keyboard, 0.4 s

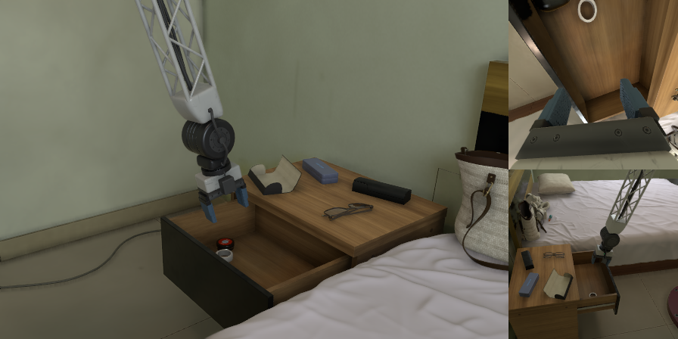R -59 516 1130, 21 97 8, 82 -22 53, 80. Camera 720, 0 35 94, 100 -1 0

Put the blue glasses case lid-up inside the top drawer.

> d30 r33 w34 i2 e2 j3
